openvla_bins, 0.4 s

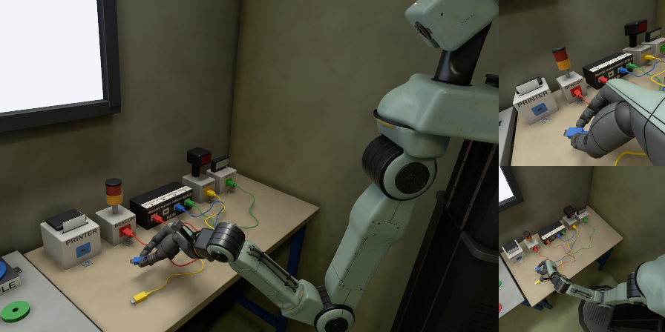R -267 234 900, -81 57 13, -15 -41 90, 4, tips 19 40 149, 21 71 151, 8 54 75, -14 52 68. Base. Camera 666, 10 -91 -40

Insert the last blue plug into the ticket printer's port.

93 127 121 121 176 150 0 128 128 128 128 128 128 128 128 128 128 128 128 128 128 128
